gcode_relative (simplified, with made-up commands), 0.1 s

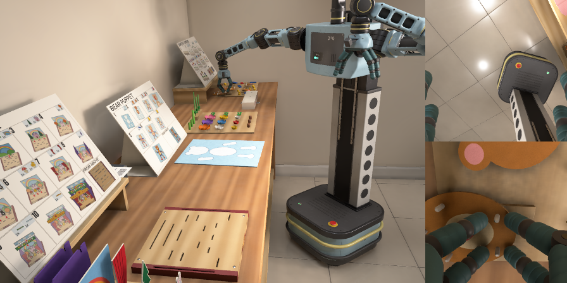R 206 -761 816, -4 3 -100, -81 58 5, 14, tips 19 -15 131, 19 15 131, -19 15 131, -19 -15 131. L 342 354 1086, 0 0 -100, 24 -97 0, 112, tips 19 66 131, 19 -66 131, -19 -66 131, -19 66 131. Base. Camera 1361 1172 1343, -44 -82 -37, -87 49 -7

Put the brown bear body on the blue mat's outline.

T1 G91 G1 X0.0 Y0.0 Z0.0 A0.0 B0.0 C0.0 S7.6
T1 M100 (thumb) 0.0 6.2 0.0
T1 M100 (index) 0.0 -4.6 -0.3
T1 M100 (middle) 0.0 -4.3 -0.1
T1 M100 (ring) 0.0 5.3 -0.1
